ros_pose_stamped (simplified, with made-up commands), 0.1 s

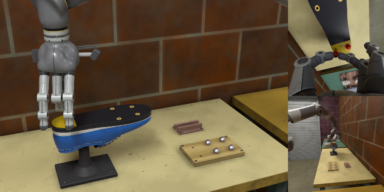R 699 349 205, 0 0 -100, -75 66 0, 10, tips 0 -18 158, 30 94 176, 0 15 160, -30 95 176. Base. Camera -113 767 626, 70 -59 -41, -65 -76 -1
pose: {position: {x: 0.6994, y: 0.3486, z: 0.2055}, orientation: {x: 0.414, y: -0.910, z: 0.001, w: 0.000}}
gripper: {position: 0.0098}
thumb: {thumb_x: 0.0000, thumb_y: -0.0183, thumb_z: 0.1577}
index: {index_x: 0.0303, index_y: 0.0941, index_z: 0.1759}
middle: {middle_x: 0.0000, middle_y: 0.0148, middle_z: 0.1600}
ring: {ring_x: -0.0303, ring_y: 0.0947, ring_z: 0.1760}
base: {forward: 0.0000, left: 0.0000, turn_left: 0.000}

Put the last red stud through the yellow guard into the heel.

pose: {position: {x: 0.6996, y: 0.3489, z: 0.2032}, orientation: {x: 0.413, y: -0.911, z: 0.000, w: -0.002}}
gripper: {position: 0.0000}
thumb: {thumb_x: 0.0000, thumb_y: -0.0118, thumb_z: 0.1545}
index: {index_x: 0.0303, index_y: 0.0942, index_z: 0.1759}
middle: {middle_x: 0.0000, middle_y: 0.0046, middle_z: 0.1547}
ring: {ring_x: -0.0303, ring_y: 0.0948, ring_z: 0.1760}
base: {forward: 0.0001, left: 0.0000, turn_left: 0.000}
